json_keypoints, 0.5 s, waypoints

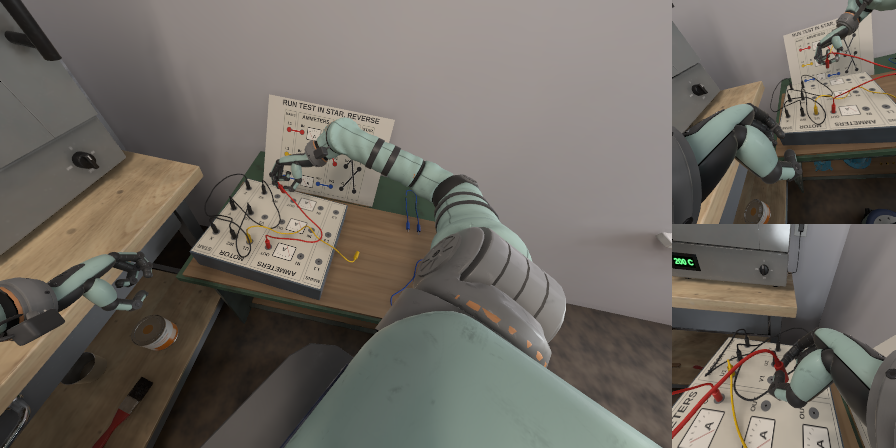R 492 -296 191, -17 61 -77, 97 26 -1, 2, tips 14 27 90, 15 46 93, 6 37 53. L 417 19 225, -25 -40 -88, -85 53 0, 11, tips 14 -22 90, 14 -57 92, 6 -36 62. Base. Head -46 46. Camera 129 -60 608, 36 -50 -79, -71 -69 11
{"right": {"points": [512.1, -369.4, 284.3, 480.8, -299.2, 191.5, 502.5, -293.4, 191.3], "thumb": [14.4, 26.7, 90.0], "index": [15.4, 46.0, 92.6], "middle": [5.5, 37.4, 52.9]}, "left": {"points": [446.6, 66.2, 331.1, 403.2, 26.8, 225.2, 429.9, 10.2, 225.2], "thumb": [14.1, -22.5, 90.3], "index": [14.3, -56.5, 91.5], "middle": [5.5, -36.5, 62.5]}, "base": [0.0, 0.0, 0.000], "head": [-0.810, 0.802]}

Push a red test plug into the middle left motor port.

{"right": {"points": [551.9, -343.3, 203.8, 512.0, -256.5, 130.4, 531.0, -250.1, 130.5], "thumb": [15.9, 36.5, 85.1], "index": [17.8, 35.7, 86.2], "middle": [5.5, 37.5, 52.8]}, "left": {"points": [446.5, 66.5, 330.7, 403.0, 26.9, 224.9, 429.6, 10.4, 224.8], "thumb": [14.5, -22.1, 90.0], "index": [13.9, -56.4, 91.5], "middle": [5.5, -36.5, 62.6]}, "head": [-0.808, 0.801]}
